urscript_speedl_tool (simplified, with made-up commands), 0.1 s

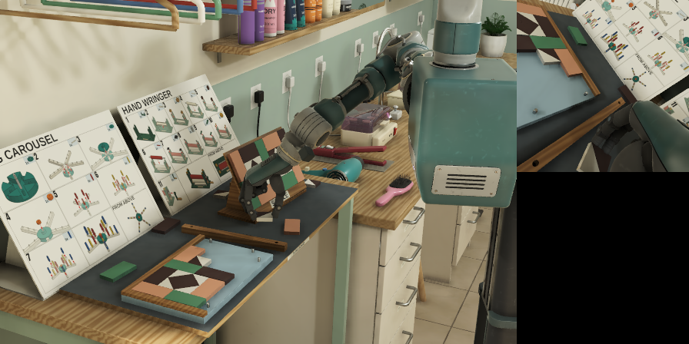R 14 654 1533, -2 100 0, -100 -2 -4, 31, tips 15 17 124, 24 63 126, 6 63 125, -10 43 56, -22 42 51. Base. Camera 1609, 0 34 94, 100 -1 0

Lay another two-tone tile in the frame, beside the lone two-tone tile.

speedl(in_tool([0.202, 0.119, 0.001, 0.02, -0.01, 0.71]), a=5)
rq_move(211)
set_thumb([0.000, 0.000, 0.000])
set_index([0.000, 0.000, 0.000])
set_middle([0.000, 0.000, 0.000])
set_ring([0.000, 0.000, 0.000])
set_little([0.000, 0.000, 0.000])
set_base([0.000, 0.000, 0.00])
